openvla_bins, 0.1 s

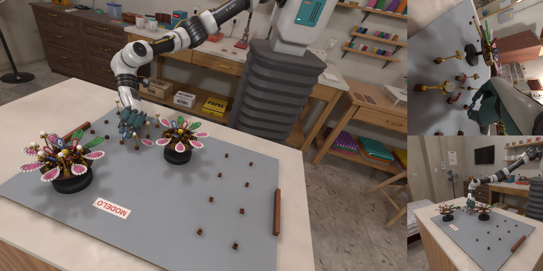R -247 -11 658, -43 90 9, 81 43 -41, 8, tips 15 30 125, 15 63 126, 7 43 74, -10 40 66, -22 39 60. Base. Camera 475, 16 -78 -60

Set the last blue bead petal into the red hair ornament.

128 128 128 128 128 128 2 128 130 128 128 127 128 128 128 128 128 128 128 128 128 128 128 128 128
